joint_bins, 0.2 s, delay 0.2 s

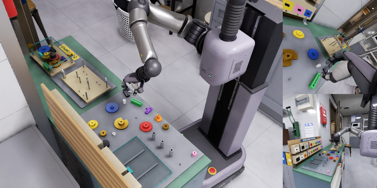R joints 121 37 61 122 -97 -99 143, 430 -130 112, 1 0 -100, 43 -90 0, 24, tips 13 21 105, 20 58 105, 6 58 105, -9 34 55. Torso joints 657. Base. Camera 845 648 1054, -35 -58 -74, -85 52 0

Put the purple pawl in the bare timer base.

117 111 121 125 126 138 150 78 128 128 128 128 128 128 128 128 128 128 128 128 128 128 128 128
